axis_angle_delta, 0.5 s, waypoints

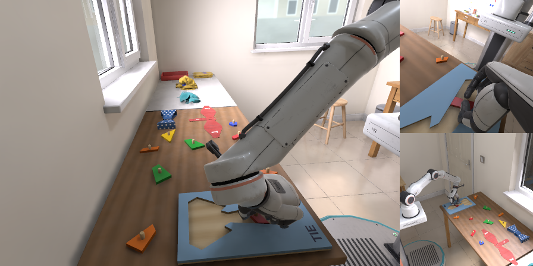R 595 149 28, 12 -32 -94, -93 -36 1, 0, tips 24 50 155, 26 79 157, 9 64 89, -15 61 80, -31 59 72. Base. Camera 726 580 476, 3 -90 -43, -100 -1 -4

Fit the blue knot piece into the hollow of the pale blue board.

position: 0.2 0.1 2.0; rotation: 0.94 0.10 0.32 0.9; gripper: 1.5; thumb: 0.0 -1.0 0.0; index: -0.1 1.2 -0.1; middle: -0.1 -0.2 1.5; ring: 0.0 -0.3 0.8; little: 0.2 -0.5 0.9
